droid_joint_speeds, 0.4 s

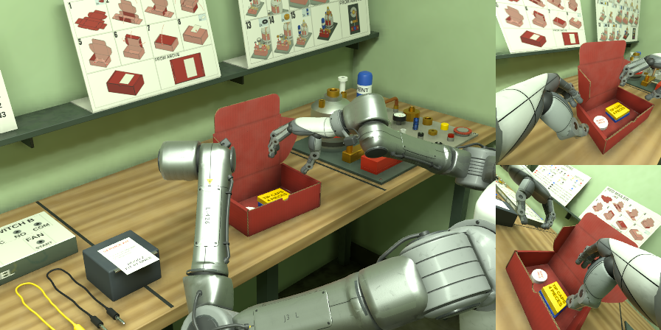R joints 57 34 -43 114 30 -68 43, 704 -5 939, 36 23 -90, 76 48 43, 70, tips 11 7 134, 25 93 135, 6 94 135, -11 94 131. L joints 43 41 -9 107 67 -75 38, 710 198 948, 3 -59 -81, -96 22 -19, 46, tips 14 -20 134, 25 -82 136, 6 -82 135, -11 -83 131. Torso joints 559. Base. Camera -320 886 1573, 72 -54 -43, -61 -79 -2

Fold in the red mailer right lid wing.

[-0.15, 0.26, 0.43, -0.02, 0.69, 0.01, 0.12, 0.51, 0.003, 0.022, 0.000, 0.000, -0.020, 0.000, 0.000, -0.022, 0.000, 0.000, -0.022, 0.000, 0.06, 0.08, -0.22, 0.32, -0.22, -0.09, -0.19, 0.42, -0.004, 0.020, 0.001, 0.000, -0.020, 0.000, 0.000, -0.021, 0.000, 0.000, -0.020, 0.000, 0.000, 0.000, 0.000, 0.000]
